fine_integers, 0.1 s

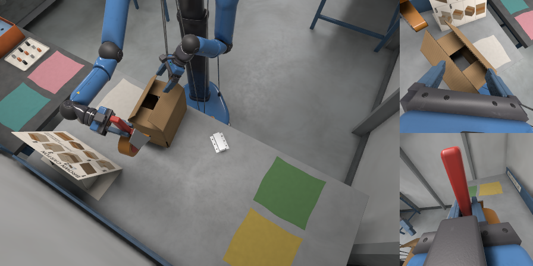R 706 -37 419, 8 98 -17, 99 -11 -13, 26. L 401 -10 318, 37 -55 -74, -83 -56 0, 94. Base. Camera 1037 353 1239, -41 -14 -90, -22 97 -5
70605,-3726,41915,-14667,-11805,-10911,2625,40055,-995,31813,23414,-12548,9033,9380,0,0,0

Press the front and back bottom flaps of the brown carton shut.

70679,-3478,41956,-14663,-11818,-10914,39,40133,-771,31793,23388,-12527,9037,9380,-930,-1087,-237
